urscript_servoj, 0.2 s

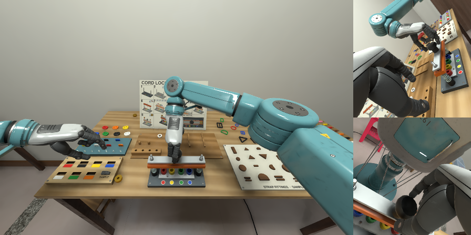R joints 104 2 -88 59 126 -105 -107, 466 1 154, -1 0 -100, -99 17 1, 31, tips 15 15 125, 16 78 126, 6 43 74. L joints 118 89 -102 122 132 -46 -48, 435 254 202, 15 -34 -93, -39 84 -37, 25, tips 15 -19 125, 16 -74 126, 6 -44 74. Torso joints 209. Base. Head 0 35. Camera 199 -1 499, 81 0 -58, 0 -100 0
servoj([1.8226, 0.0317, -1.5438, 1.0361, 2.2075, -1.8374, -1.8665]) # right
rq_move(174) # right
set_thumb([0.015, 0.015, 0.125]) # right
set_index([0.016, 0.078, 0.126]) # right
set_middle([0.006, 0.043, 0.074]) # right
servoj([2.0632, 1.5586, -1.7808, 2.1334, 2.2999, -0.8047, -0.8347]) # left
rq_move(188) # left
set_thumb([0.015, -0.019, 0.125]) # left
set_index([0.016, -0.074, 0.126]) # left
set_middle([0.006, -0.044, 0.074]) # left
set_torso([0.209])
set_base([0.000, 0.000, 0.0000])
set_head([-0.0014, 0.6195])

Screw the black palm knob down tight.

servoj([1.8240, 0.0366, -1.5459, 1.0463, 2.2044, -1.8273, -1.8500]) # right
rq_move(177) # right
set_thumb([0.015, 0.017, 0.125]) # right
set_index([0.015, 0.076, 0.126]) # right
set_middle([0.006, 0.044, 0.073]) # right
servoj([2.0634, 1.5585, -1.7806, 2.1339, 2.2993, -0.8044, -0.8338]) # left
rq_move(189) # left
set_thumb([0.016, -0.019, 0.125]) # left
set_base([0.000, 0.000, 0.0002])
set_head([-0.0016, 0.6224])
